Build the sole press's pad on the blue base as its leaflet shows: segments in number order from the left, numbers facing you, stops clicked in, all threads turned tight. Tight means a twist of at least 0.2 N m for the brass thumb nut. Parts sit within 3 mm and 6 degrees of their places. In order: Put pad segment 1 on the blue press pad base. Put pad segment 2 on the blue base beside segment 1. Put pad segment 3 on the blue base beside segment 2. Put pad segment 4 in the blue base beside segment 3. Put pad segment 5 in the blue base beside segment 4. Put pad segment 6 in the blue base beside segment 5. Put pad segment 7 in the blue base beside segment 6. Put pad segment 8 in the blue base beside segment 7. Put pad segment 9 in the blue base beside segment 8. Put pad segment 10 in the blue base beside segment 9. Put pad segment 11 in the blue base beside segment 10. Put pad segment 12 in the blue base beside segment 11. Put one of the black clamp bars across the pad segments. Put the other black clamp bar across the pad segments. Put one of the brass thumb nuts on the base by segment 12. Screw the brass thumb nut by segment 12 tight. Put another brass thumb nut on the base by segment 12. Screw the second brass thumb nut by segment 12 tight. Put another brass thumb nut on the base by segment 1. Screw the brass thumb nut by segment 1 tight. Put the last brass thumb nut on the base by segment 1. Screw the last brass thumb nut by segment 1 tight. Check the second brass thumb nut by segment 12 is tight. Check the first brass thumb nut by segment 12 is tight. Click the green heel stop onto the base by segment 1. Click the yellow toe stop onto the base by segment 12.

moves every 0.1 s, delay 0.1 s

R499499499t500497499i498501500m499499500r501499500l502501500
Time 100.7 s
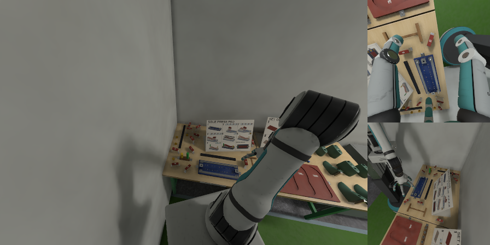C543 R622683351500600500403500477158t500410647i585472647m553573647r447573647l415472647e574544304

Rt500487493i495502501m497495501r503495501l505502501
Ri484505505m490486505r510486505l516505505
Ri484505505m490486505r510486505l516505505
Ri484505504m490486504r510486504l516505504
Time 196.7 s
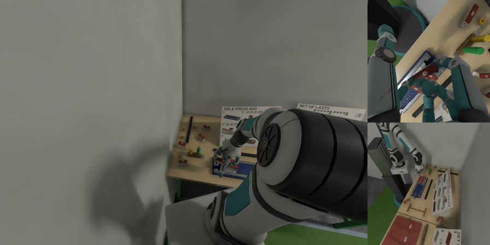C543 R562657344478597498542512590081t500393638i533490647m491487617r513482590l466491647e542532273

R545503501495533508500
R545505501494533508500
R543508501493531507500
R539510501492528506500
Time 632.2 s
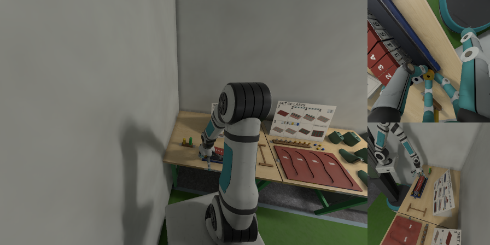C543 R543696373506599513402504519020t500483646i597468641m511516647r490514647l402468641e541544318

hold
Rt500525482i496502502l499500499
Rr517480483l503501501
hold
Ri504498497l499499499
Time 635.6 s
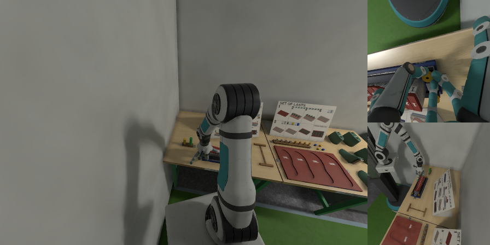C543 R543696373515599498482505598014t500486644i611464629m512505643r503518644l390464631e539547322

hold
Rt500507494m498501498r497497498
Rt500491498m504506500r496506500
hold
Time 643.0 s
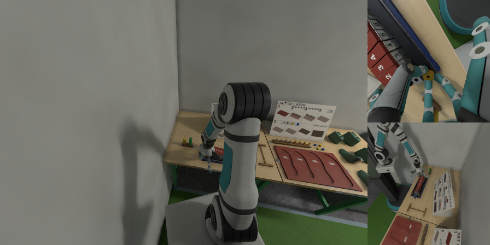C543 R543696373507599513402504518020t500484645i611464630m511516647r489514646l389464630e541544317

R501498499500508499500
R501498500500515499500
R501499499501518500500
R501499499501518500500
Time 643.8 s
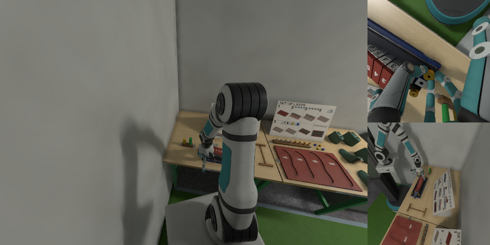C543 R543696373511599509418504556020t500484645i611464630m516512646r494517646l389464630e540545318

R501498500500518499500
R502498500500518500500
R502499500500518500500l501498500
R502499500500518500500m481485485r507477487l501498500
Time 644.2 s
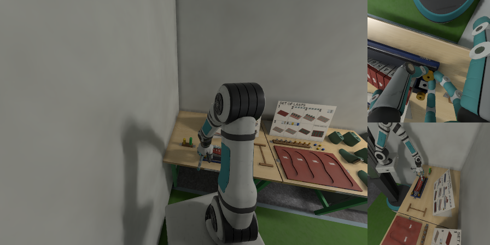C543 R543696373514599505436505577018t500485645i611464630m515508645r496519645l388464629e539545319

R501498500500518500500m480488486r505476487
R501499500500517500500m480489487l499500499
R501499500500513500500m480490488r503476488
R501498500500509500500m480491488r501476488
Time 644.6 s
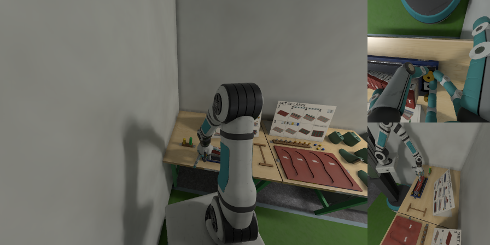C543 R543696373515599502457505590019t500486644i611464630m516507645r499520645l390463630e538546321

R501499500500507500500
R502499501500507500500
R502498501500506500500
R503498501500507500500
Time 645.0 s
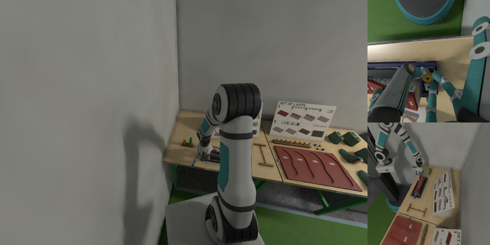C543 R543696373515599500467505594016t500487644i611464630m513507644r499520645l390464630e539546321

R504498501501511500500
R503498501501514500500
R503498501500510500500
hold
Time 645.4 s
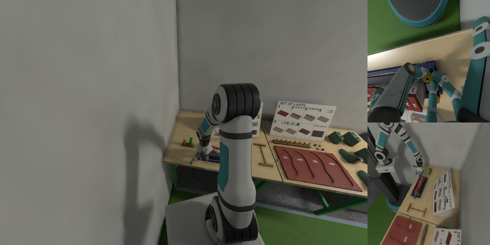C543 R542696372515599498483505598014t500488643i611464630m512506643r500520644l390464630e538547322

hold
Rt500505495m501503499r497497498
Rt500491498m504506500r496506500
Rt500491498
R503498501t500490498m503507500r494504500
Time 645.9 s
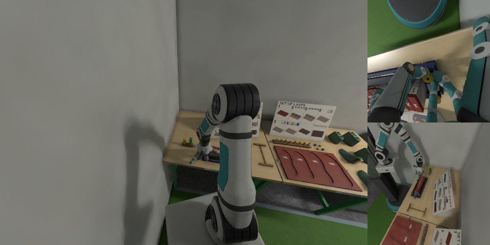C543 R542696373515599497484505599019t500486642i611464630m514507643r500522643l390464630e538547322

Rt500487500m502507499r494504499
Rt500493502m502508499r495505499
Rt500497503m503507499r494507500
Rt500499504m504510502r493502503
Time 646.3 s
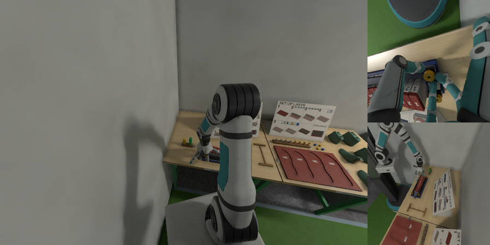C543 R543696373515599497484505599037t500472641i611464630m517515642r493527643l390464630e538547322

Rt500498503m502507503r492498503
Rm499504503r493495503
Rt500499502m499502503r492492503
Rr493491502
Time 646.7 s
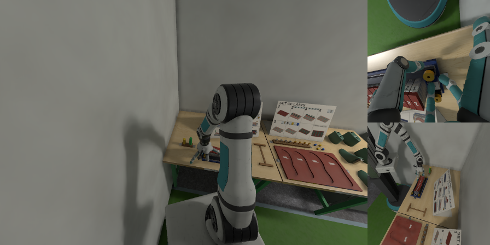C543 R543696373515599498484505599045t500471645i611464630m520524644r486528645l390464630e538547322

R501499499r493492502
R501491499r497498501
R501483499m499500500r502503500
R501482500t500499500r504505499
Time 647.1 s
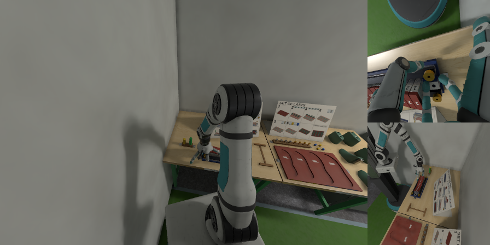C543 R543695373515599497484505599044t500470647i611464630m519525646r477519648l390464630e538546320

R501485500r504505499
R501491500
hold
hold
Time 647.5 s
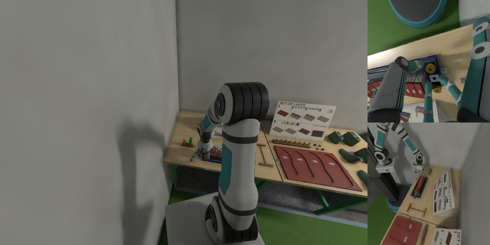C543 R543688373515599498484505599045t500469647i611464630m518525646r482524647l390464630e539543316

Rt500502500m498498500r501498500l499500499
hold
R500499499
hold
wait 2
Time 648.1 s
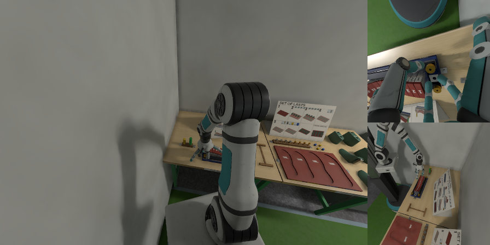C543 R543688373515599497484505599041t500471647i611464630m517523646r483523647l390464630e539543316

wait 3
R501499500500492501500
R502500500500482502500
R502500500500471502500
R502499500500463502500
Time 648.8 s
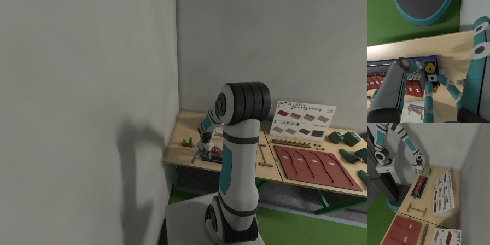C543 R543689373513599500466505594041t500471647i611464630m516523646r483523647l390464630e539543316

R502499500500459501500
R501500500500458500500
R501500500501461500500
R501501500501467500500
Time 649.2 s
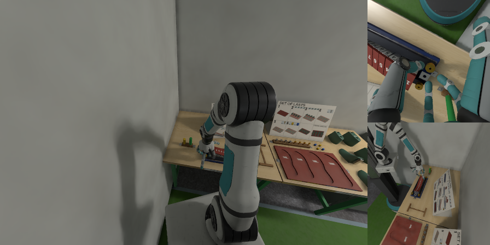C543 R543689374510599507417504556041t500471647i611464630m516523646r483523647l390464630e540542314

R502503499501476499500
R501507499501486499500
R500510499501493500500
R500511499
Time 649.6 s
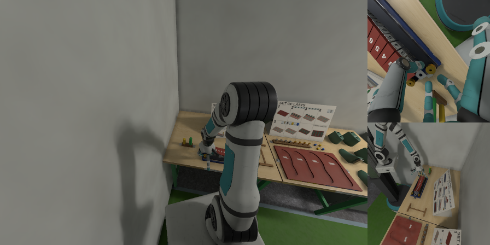C543 R543691374508599511404504528041t500471647i611464630m516523646r483523647l390464630e541542314

R501509499500500500500
R501506500
hold
R501500499
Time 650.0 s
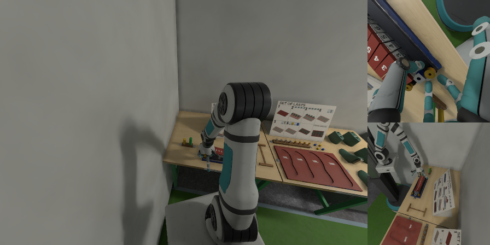C543 R543695374508599511404504527041t500471647i611464630m516523646r483523647l390464630e541544317

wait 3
R500501500t500504500i501499499m499498500r502497500l497499499
R500502500t500507500m497495500r504495500
Rt500510500m495493501r506492500
R500500499t500511500i501500500m493491500r507491500
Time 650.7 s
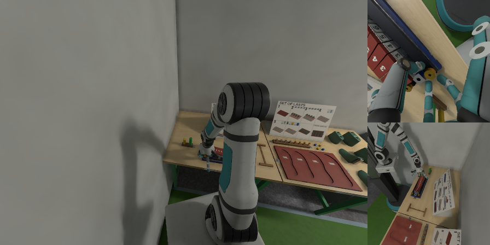C543 R543696374508599511404504527036t500475647i612463629m516522646r485521647l386463628e541544318

Rt500505500m493491500r505494500
Rt500501500m499499500r503495500
Rt500507497m497495497r503496498
Rt500518490i497501503m491487491r508489492l502501502
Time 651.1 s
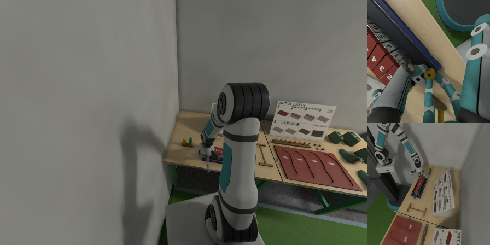C543 R543696375508599511404504527021t500481648i613463629m511517648r490513647l388463630e540544318

Rt500528482i494502505m486479485r513483486l505502504
Rt500523485i493502506m488482487r510486488l508503507
Rt500521487i494502505m490483489r509487491l508503506
Ri494502505l505502504
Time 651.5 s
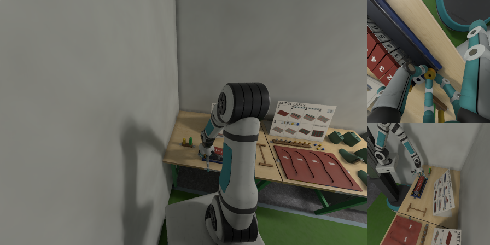C543 R543696374507599511404504527018t500483647i607465634m510516647r492512646l395466637e540544318

Ri494502505l503501502
Ri494502504m491482489
Ri505498495l494498496
Ri505498495l494498496
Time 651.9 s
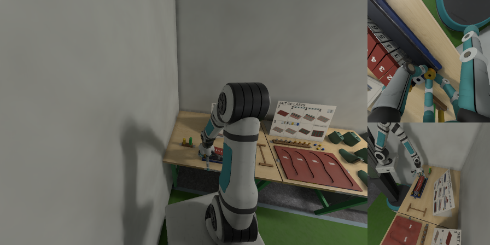C543 R543696374507599511404504527018t500483647i600467639m510516647r492512646l402469642e540544318

hold
Ri507498493l495498496
Rl495498495
Rl495498495
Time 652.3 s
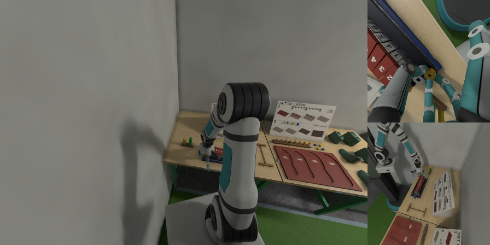C543 R543696374507599511404504527018t500483647i608465632m510516647r492512646l396466637e540544318

Rl495498495
hold
hold
hold
R500499499500507499500
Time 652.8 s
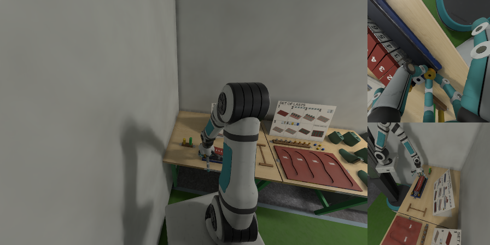C543 R543696374507599511404504527018t500483647i610464631m510516647r492512646l391464632e540544318

R500499499500514499500
R501499499500516500500
R501499499500516500500
R501499498500516500500
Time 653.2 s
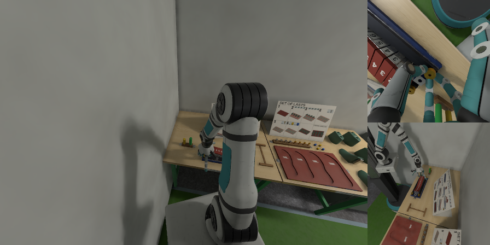C543 R543696375510599510409505542018t500483647i610464631m513515647r494513646l390464631e540545319

R500499498500516500500
R500499497500516500500
R500499497500516500500
R500499497500517500500
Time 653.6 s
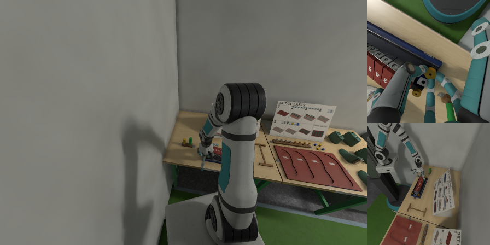C543 R543696375512599508422504562019t500483647i610464631m516513647r497514645l390464631e539545319

R499499496500516500500
R499499496499510500500
Rl500500499
Rl501500500
